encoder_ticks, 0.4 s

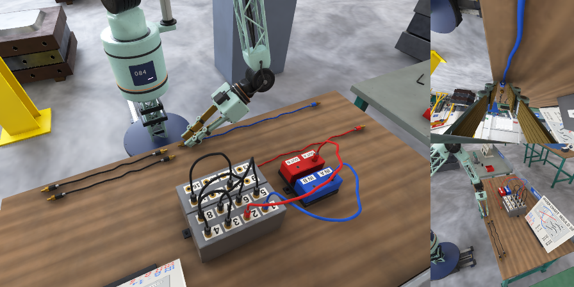R joints -26 59 105 -54 64 -16, 696 53 30, -3 -82 -57, 100 -4 0, 29. Torso joints 153. Base. Camera 1355 -116 721, -63 26 -73, 41 91 -3
1752,2714,3243,1439,2778,1863,29,153,0,0,2048

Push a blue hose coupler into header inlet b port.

1754,2715,3245,1436,2775,1866,0,153,0,0,2048
